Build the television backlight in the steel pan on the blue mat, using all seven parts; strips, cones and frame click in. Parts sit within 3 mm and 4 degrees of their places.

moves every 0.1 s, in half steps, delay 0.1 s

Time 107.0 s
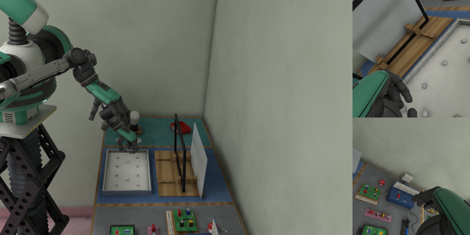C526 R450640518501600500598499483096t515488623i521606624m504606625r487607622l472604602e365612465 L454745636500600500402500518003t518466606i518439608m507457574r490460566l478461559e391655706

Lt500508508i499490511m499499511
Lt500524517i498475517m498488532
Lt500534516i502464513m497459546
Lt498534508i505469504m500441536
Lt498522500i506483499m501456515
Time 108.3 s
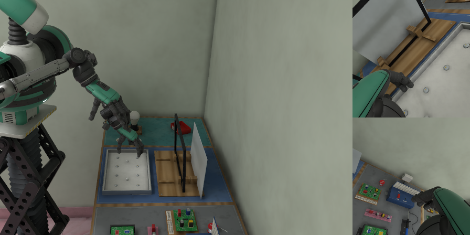C526 R450640518501600500598499483096t515488623i521606624m504606625r487607622l472604602e365612465 L456741634500600500401500515079t515500624i524406626m506405625r490460566l478461559e393656705

L551432455500488500500t500486500i500510500m500512500
L553428454500486500500t500487500i500510500m500512500e544516468
L555426455500486500500t500490500i500511500m500512500
L555426455500488500500t500491500i500512500m500512500
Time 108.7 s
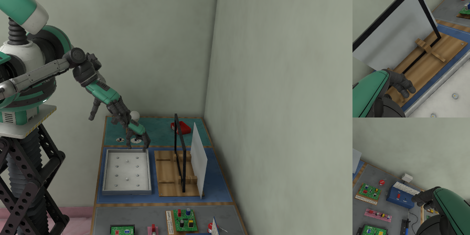C526 R450640518501600499598499483096t515488623i521606624m504606625r487607622l472604602e365612465 L466728625500600500400500507048t515483624i524420626m506420625r490460566l478461559e400659700

L553428454500488500500t500491500i500513500m500512500
L555428455500486500500t500491500i500507500m500505500
L557428457500488500500t500497500i500506500m500505500
L563430465500490500500t500499500i500502500m500501500
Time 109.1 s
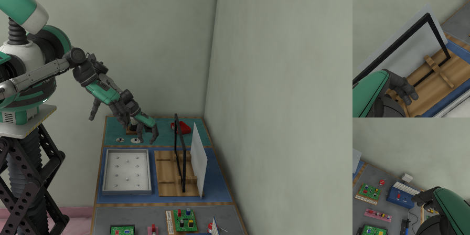C526 R450640518501600499598499483096t515488623i521606624m504606625r487607622l472604602e365612465 L480710614500600500400500496022t515471625i524434626m506434625r490460566l478461559e413663687

L568438476500492500500t501491497i499507498m500506498r500500499l501500499
L575446491500494500500t500498500i500501500m500502500r499500500l501500500
L584452501t500493498i499504499m500504499r500500499e542476466
L591464509t501485495i499508497m500507497r500500498l500500498e540474465
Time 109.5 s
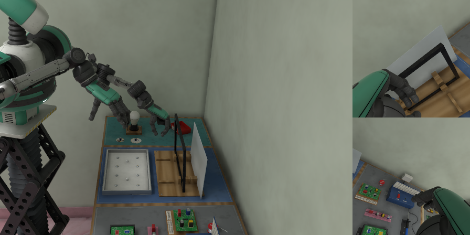C526 R450640518501600499598499483096t515488623i521606624m504606625r487607622l472604602e365612465 L493699610500600500400500491012t516466623i523439625m506439624r490460566l479461559e420662679

L594474510t499503501i500499500m500499501r500500501l500500501e537476462
L596486511m500496502l500500501
L600496512t499510503i501494502
L596504511
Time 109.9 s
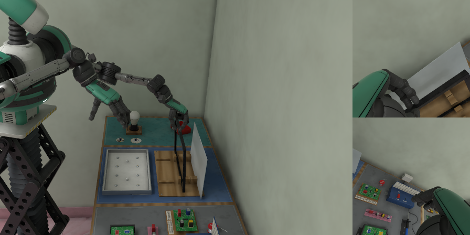C526 R450640518501600499598499483096t515488623i521606624m504606625r487607622l472604602e365612465 L513693611499600500400499491011t515465624i523440625m506439625r490460566l479461559e428656670

L591508509499500498500
L572514509
L550522507
L528526505
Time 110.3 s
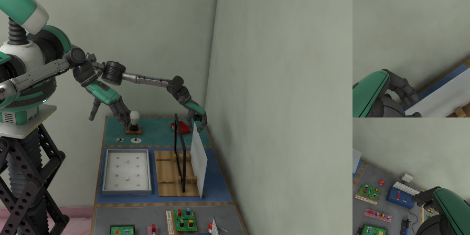C526 R450640518501600499598499483096t515488623i521606624m504606625r487607622l472604602e365612465 L532694613499600500400499491016t515468624i524438625m506438625r490460566l479461560e435651657

L512524503
L501516502
L499508502
hold
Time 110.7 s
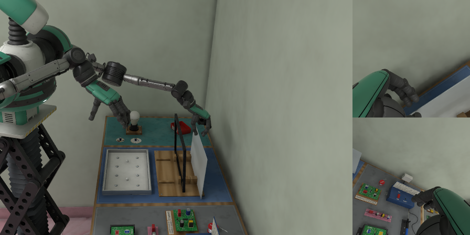C526 R450640518501600500598499483096t515488623i521606624m504606625r487607622l472604602e365612465 L535699613500600500400500491016t515468624i524438625m506438625r490460566l479461560e436651653

hold
hold
L501506504
L504512507
L508520508
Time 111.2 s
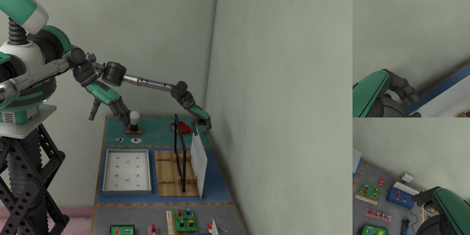C526 R450640518501600500598499483096t515488623i521606624m504606625r487607622l472604602e365612465 L535699614500600500400500491016t515468624i524438625m506438625r490460566l479461560e436651653

L508526508
L505528505
L501528502
L500522500
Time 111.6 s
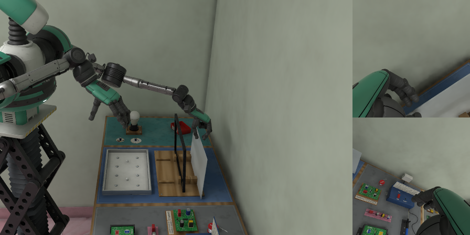C526 R450640518501600500598499483096t515488623i521606624m504606625r487607622l472604602e365612465 L537705615500600500400500491016t515468624i524438625m506438625r490460566l479461560e436652650

L498514499
L498506499
hold
L500500500
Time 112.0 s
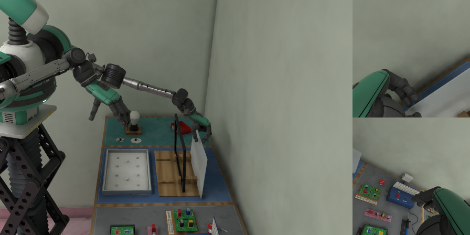C526 R450640518501600500598499483096t515488623i521606624m504606625r487607622l472604602e365612465 L537708615500600500400500491016t515468624i524438625m506438625r490460566l479461560e435652650

hold
Lt500497500i500503500m500503500
Lt500495500i500505500m500505500
Lt500495500i500506500m500505500
Lt500495500i500506500m500505500
